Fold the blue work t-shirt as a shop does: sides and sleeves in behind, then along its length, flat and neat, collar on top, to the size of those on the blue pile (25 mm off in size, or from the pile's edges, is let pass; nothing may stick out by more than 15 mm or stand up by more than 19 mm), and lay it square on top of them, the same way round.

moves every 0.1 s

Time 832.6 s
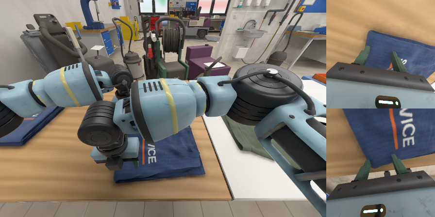C541 R470598287500600499600500508060e546531296 L465597337500600500600500508060e403540291 E500542

R500515500 L500516500
R500515500 L500515500
R500514500e498504500 L500514500
R500511500 L500512500
R500509500 L500510500
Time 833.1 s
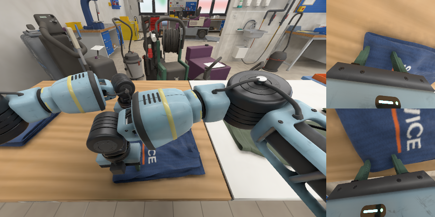C541 R470605287500600500600500508060e545535297 L465605337500600500600500508060e403544291 E500542

R500506500
L500502500
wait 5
R500502500
L500502500
R500503500 L500504500
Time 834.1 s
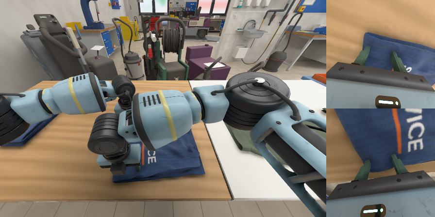C541 R469606287500600500600500508060e545536297 L466606337500600500600500508060e403545292 E500542

hold
R500503500 L499503500
R501504500 L499504500
hold
L500504500
L500505500
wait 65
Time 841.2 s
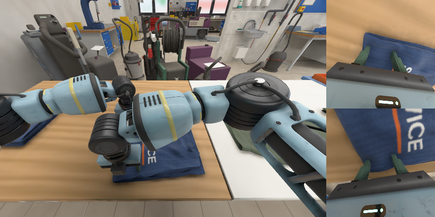C541 R470606287499600500600501508060e545536297 L466606337500600500600500508060e403545292 E500542

R500504500500500499497 L499505500500500500497
R501504500 L500504500
R502504500500500500497 L501505500500500500497
R503504501 L502505500
R504503501499500499497 L503504500499500500497
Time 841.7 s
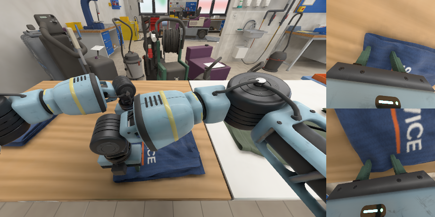C541 R470606287499600500600501508052e546536297 L466606337500600501600500508053e403545292 E500542

R504504501 L503505500
R504504501500500499497 L503505501500500500497
R504504500 L503504500
R504504501500500499497 L503504500499500499497
R505504501 L504505501499500499500
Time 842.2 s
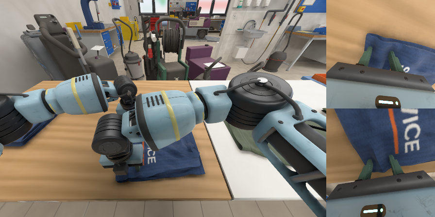C541 R471606287499600500600501508047e547536298 L467606337500600500600500508047e404545292 E500542

R505504501500500500497 L504505501500500500497
R505504501
R504504501500500499497 L503504500500500500497
R504504501 L504504500
R504504501499500499497 L503505500499500499497
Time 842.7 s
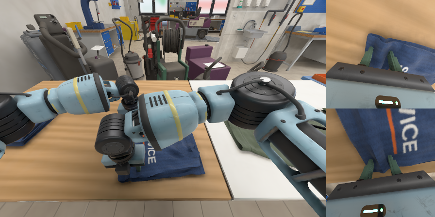C541 R473606287499600500600501507039e548536298 L469606337500600501600500508039e406545293 E500542

R505504501 L503505501
R505504501500499499497 L503505501500500500497
L504504500
R504504501500500499497 L504504500500500500497
R505504501 L504505501
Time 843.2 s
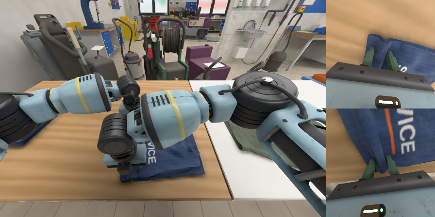C541 R474606287499600500600501508034e550536298 L470606338500600501600500508035e407546293 E500542

R505504501500500499497 L504505501499500499497
R505504501 L504504500
R505504501500500499497 L503504500500500500497
L503505500
R503504500499500499497 L502505500500500500497
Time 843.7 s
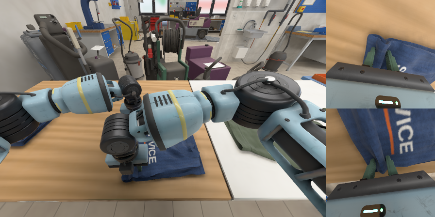C541 R475606287499600500600501508028e551535298 L471606338500600500600500508029e408546294 E500542

hold
R502504501500500499497 L501504501499500500497
hold
R502504500500500499497 L500504500500500499497
hold
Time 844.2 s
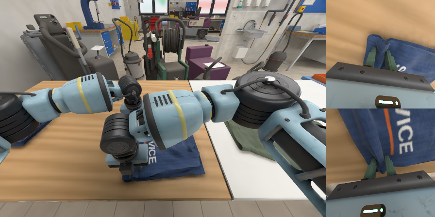C541 R475606287499600500600501508025e551536298 L471606337500600500600500508026e408546294 E500542

L500505500500500500497
hold
hold
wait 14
R502505500499500500492 L500504501499500500492
R502504500
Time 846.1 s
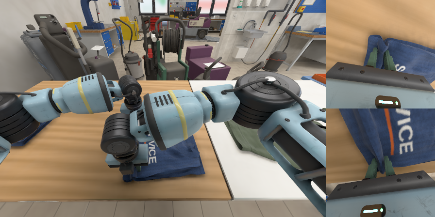C541 R475606287499600500600501507021e551536298 L471606338500600500600500508019e408546294 E500542

R502503500500500499492 L500503500500500500492
R501503500
R501503500500499499493 L500503501500500500494
hold
R501502500
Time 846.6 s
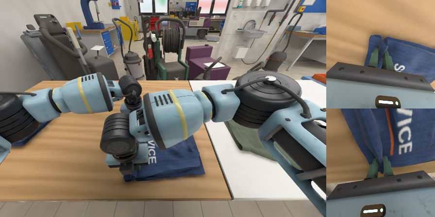C541 R475606287499600500600501508016e551535298 L471606337500600500600500508014e408546294 E500542

hold
R501503500499500500493 L499502500500500500494
hold
L500503501
hold
R501503499500500499494
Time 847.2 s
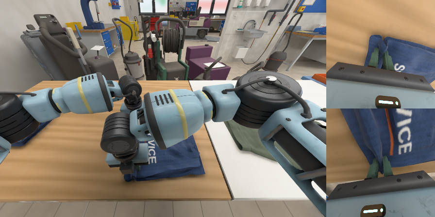C541 R475606288499600500600501508015e551535298 L471606337500600500600500508014e408546294 E500542

hold
hold
hold
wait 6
R501498500 L500497501
R501493499499500499500 L500492501
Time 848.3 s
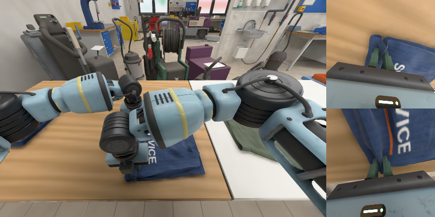C541 R476605287500600500600500508014e551535298 L471605337500600500600500508013e408545293 E500542

R501490499 L501488501
R501487500 L501486501
R502485500 L502485500
R502484500 L502484500
R502483500 L502483501
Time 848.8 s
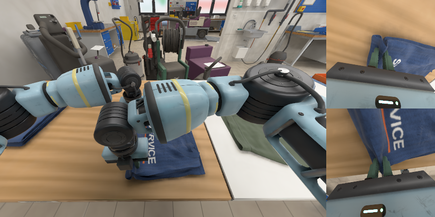C541 R476597287500600500600500508014e552531298 L472597338500600500600500508013e408542293 E500542

R503483500 L503483501
R504482501 L504483500
R505482501 L505481500
R505481500 L505480501
R505480500 L505480501
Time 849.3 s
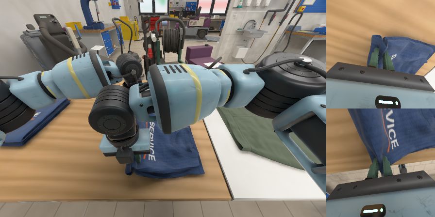C541 R479587287500600500600500508014e555527297 L474587338500600500600500508013e410537294 E500542

R506479501e506485497 L506479501
R507479501 L508479501
R508479500 L508479501
R508478500 L508478501
R508478501 L507478501
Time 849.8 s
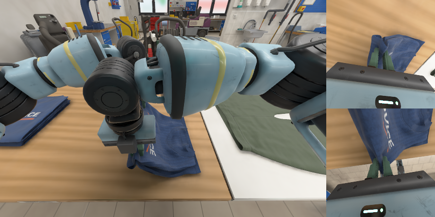C541 R483575288500600499600500508014e559520296 L479575338500600500600500508013e415531295 E500542

R507477501 L507477501
R507476501 L507477501
R508476501 L508476501500499500500
R509476502 L508475502
R509475502500499500500 L508475502
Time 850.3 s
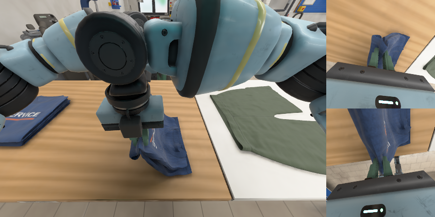C541 R487562289500600500600500508014e564514294 L483562339500600500600500509013e421525295 E500542

R509475502 L507475502500499500500
R509475502500499499500e507486494 L507475502e513483498
R509476503500498499500 L507476502500499500500e513480496
R509476503 L507476503500498500500e515478495
R511477503500497500500 L505477503500496500500e513482495
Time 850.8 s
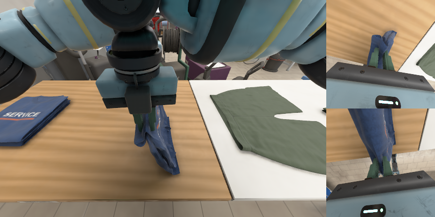C541 R492549290501600500599499511014e568508291 L486549340500600500599500512013e428515293 E500542

R512477505500494500500 L503477503500495500500
R514477506500492500500 L500477503500492500500
R516478507500490500500 L498478504500489500500
R517479508500487500500 L496479503500488500500
R517482508500486499500 L496482502500487500500
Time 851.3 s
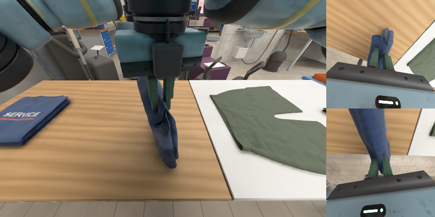C541 R500537294500600500596500529014e573505290 L486537342500600500596500529013e434509291 E500542

R517485509500486499500e513493494 L494484502500486500500
R517487510500486500500e514489492 L494487502500485500500
R516488511501485500500e512493494 L493489500500485500500
R516490512501484499500e509500498 L493490499501484500500
R516491514501483498500e509499497 L492492499501483499500
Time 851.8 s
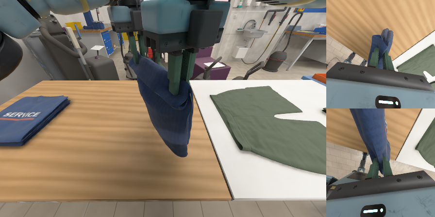C541 R509530300501600500584499554013e580503287 L482530342501600501584499555013e434505290 E500542

R516492515501483498500e509495495 L492492499501483499500
R515493515501483499500e508496496 L492492497501483499500
R515494516501483499500e506499498 L493493496501483499500
R513495517501483498500e505500498 L493495496501483498500
R511495517502483498500e504496496 L493496496502483498500
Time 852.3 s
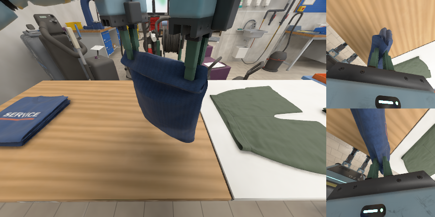C541 R517527309503600503563496578013e583502285 L478527340503600503562496578013e428503288 E500542

R510495517502484498500e502496497 L493496495502484499500
R509496516502485499500e502500500 L494496495502485499500
R508497517503485499500 L495496495502485499500
R507497517503485498500 L496497495502486499500
R506498516503486498500 L496497495503486499500
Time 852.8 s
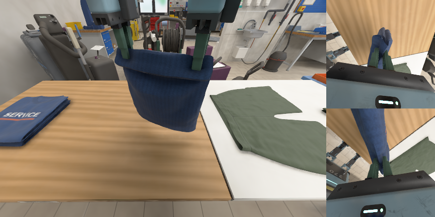C541 R521525318504600508539491592013e584502285 L475526338504600508538491592013e421501286 E500542

R505498516503486499492e501498498 L497497495503486499500
R505498516503487499500e502494495 L498497495503487499500
R504497515504488499500e501495496 L498498495503488499492
R503498514504488499500e501499499 L498498495503488499500
R503499514503488499500 L498499496503489499500
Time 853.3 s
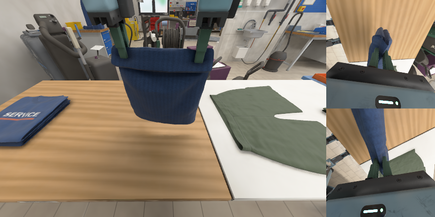C541 R524524326503599515517485597012e585500284 L474524335503599515516485598012e417500283 E500542

R502499514503489499500 L499499496503490500500
R501499513503490500500 L500499496503490500500
R501499511504491500500 L500499496503491500500
R501499510503492500500 L500499496503492500496
R500500506502495499500 L500499498502495500500
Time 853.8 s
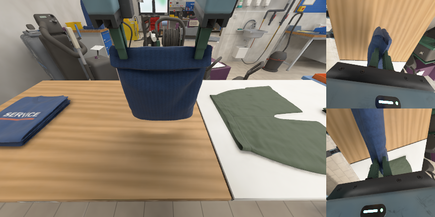C541 R524524333501598520501480598012e585502285 L474524333500598521500479598012e414498281 E500542

L500500500500498500495
R500500500500499500500
R500499500500499500500 L500500500
hold
hold
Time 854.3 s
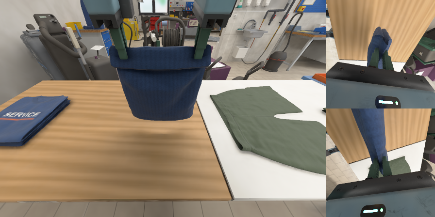C541 R524524333501598521500479598012e584502285 L474524333500598520499480598012e414498281 E500542

hold
hold
hold
hold
hold
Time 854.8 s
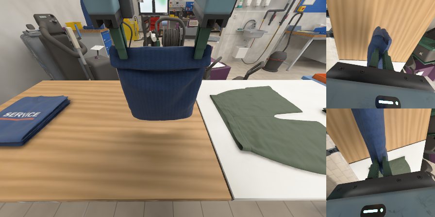C541 R524524333501598521500479598012e584502285 L474524333500598520500480598012e414498281 E500542

hold
hold
hold
hold
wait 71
L500499500501499500500
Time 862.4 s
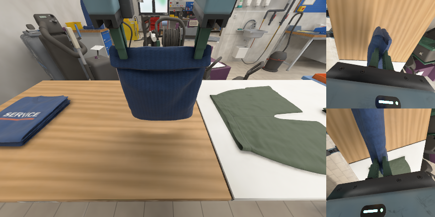C541 R524524333501598521500479598012e584502285 L474524333500598520500480598012e414498281 E500542

R501498504501499501500 L500497503502499500500
R501497508503499501500 L499495506503500500500
R501495511504499500500 L500494509504500500500
R501494512504499500500 L500493511504500500500
R501493514504499500500 L500493514504500500500
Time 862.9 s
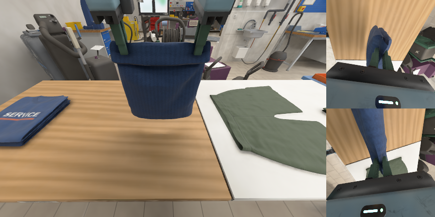C541 R524522337500597525499475597012e584502285 L474521337500597525500475597012e416497281 E500542

R501493515505500500500 L500493516505499500500
R500493516505500500500 L501494516505499500500
R500494517505499500500 L501494516505500500500
R501495518506500499500e495496499 L500495517505500500500
R501496518506500499500 L500496518506499500500
